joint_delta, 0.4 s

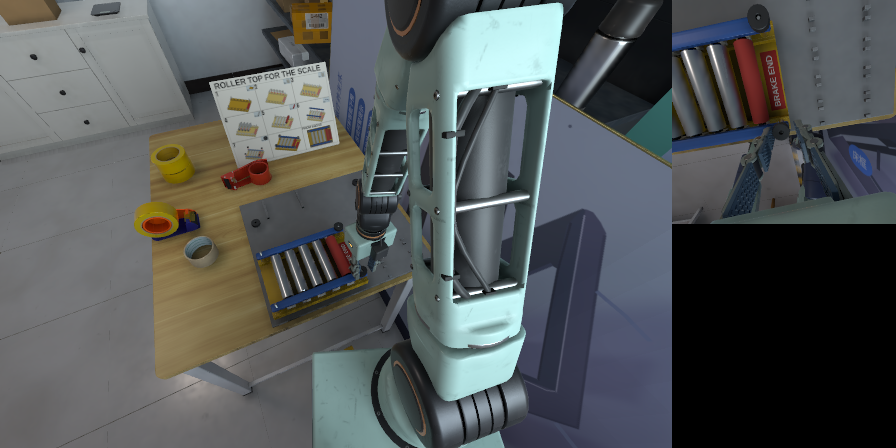R joints -13 25 -6 141 9 14 -25, 328 39 83, 0 0 -100, 41 -91 0, 37. Torso joints 327. Camera -6 131 734, 59 -3 -80, -6 -100 0

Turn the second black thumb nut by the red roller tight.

R599500609499320503128500
